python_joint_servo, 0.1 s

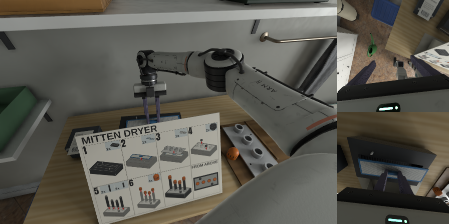R joints 90 20 -107 40 -66 92 41, 563 -227 111, -28 12 -95, -40 -92 0, 35. L joints 115 60 -96 117 108 -98 69, 381 260 275, 0 0 -100, 20 -98 0, 128. Torso joints 393. Base. Head -32 42. Camera 141 -44 569, 63 -39 -67, -53 -85 0
right.servo_j([1.565, 0.355, -1.865, 0.691, -1.145, 1.613, 0.710])
right.gripper.move(0.035)
left.servo_j([2.003, 1.048, -1.682, 2.048, 1.884, -1.709, 1.208])
left.gripper.move(0.128)
torso.move(0.393)
base.move(0.000, 0.000, 0.000)
head.move(-0.559, 0.734)

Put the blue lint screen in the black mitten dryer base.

right.servo_j([1.544, 0.335, -1.861, 0.672, -1.145, 1.581, 0.742])
right.gripper.move(0.025)
left.servo_j([2.003, 1.049, -1.682, 2.048, 1.884, -1.708, 1.207])
